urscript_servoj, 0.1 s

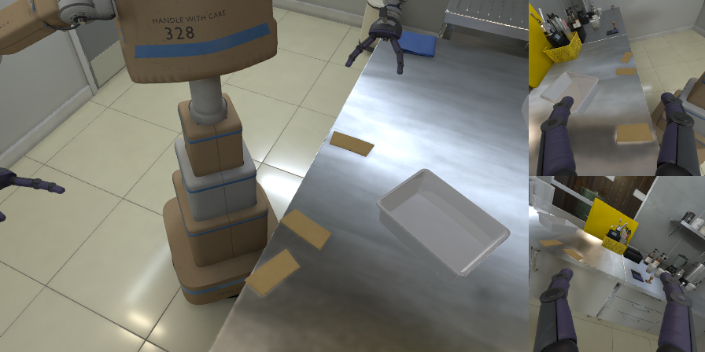R joints -34 67 10 79 -5 60 118, 370 -479 1074, 73 68 -7, 64 -65 42, 126, tips 0 -74 146, 0 74 147. L joints 22 124 -103 118 40 43 143, 204 457 1108, 65 -57 -50, -72 -68 -16, 126, tips 0 75 146, 0 -74 147. Torso joints 622. Camera 1054 -179 1809, -61 22 -76, 33 94 1
servoj([-0.5925, 1.1739, 0.1717, 1.3798, -0.0950, 1.0552, 2.0621]) # right
rq_move(0) # right
set_thumb([0.000, -0.074, 0.146]) # right
set_index([0.000, 0.074, 0.147]) # right
servoj([0.3843, 2.1581, -1.7931, 2.0672, 0.6975, 0.7480, 2.4951]) # left
rq_move(0) # left
set_thumb([0.000, 0.075, 0.146]) # left
set_index([0.000, -0.074, 0.147]) # left
set_torso([0.622])

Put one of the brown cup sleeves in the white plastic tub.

servoj([0.3762, 2.1418, -1.7896, 2.0687, 0.7004, 0.7171, 2.4172]) # left
